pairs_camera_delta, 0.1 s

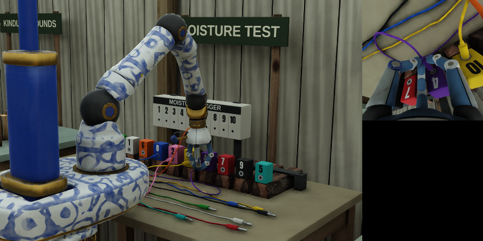R 67 166 1930, 6 97 24, 22 -25 95, 8, tips 0 -11 145, 15 8 147, -8 1 143. Base. Camera 1364, 1 -98 -18

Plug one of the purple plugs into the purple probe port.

position x=+4 y=-1 z=+4 rotation rx=+0.2 ry=+0.1 rz=-0.1 grip=-8 thumb thumb_x=+0 thumb_y=+9 thumb_z=-5 index index_x=-16 index_y=-7 index_z=-8 middle middle_x=+8 middle_y=-1 middle_z=-4 | base forward=+0 left=+0 turn_left=+0.0
